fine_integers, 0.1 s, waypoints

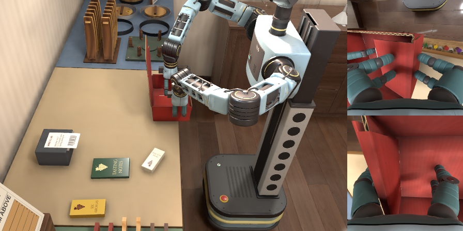R 462 -84 837, 0 -5 -100, -5 100 -5, 112, tips 19 -66 131, 19 67 130, -19 67 130, -19 -66 131. L 429 108 883, 0 -39 -92, -3 92 -39, 40, tips 19 29 114, 19 -27 111, -19 -26 110, -19 26 110. Base. Camera 517 1217 1803, -5 -75 -66, -100 2 5
46227,-8425,83725,-737,31391,-839,11170,1857,-6590,13115,1857,6696,13042,-1857,6681,13037,-1857,-6632,13091,42883,10842,88295,480,-30727,6306,3990,1857,2935,11439,1857,-2675,11094,-1857,-2613,11024,-1857,2575,10985,0,0,0

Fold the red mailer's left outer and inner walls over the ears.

46177,-8400,83181,-693,31379,-1390,11170,1857,-6584,13119,1857,6418,13116,-1857,6434,13170,-1857,-6623,13098,43119,11560,86230,616,-31402,1420,3197,1858,2547,11184,1857,-2062,10782,-1857,-1870,10572,-1857,1881,10611,-9,39,6
